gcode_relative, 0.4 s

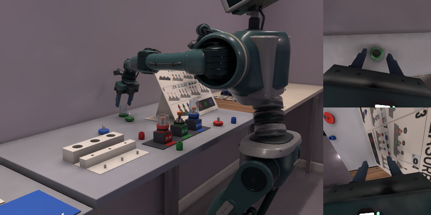R 420 -320 217, 0 0 -100, 100 1 0, 54. L 677 0 66, 36 -9 -93, -26 -97 0, 57. Base. Camera -427 1144 406, 59 -78 -22, -80 -60 0

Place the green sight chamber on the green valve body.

T2 G91 G1 X0.4 Y-0.5 Z-17.6
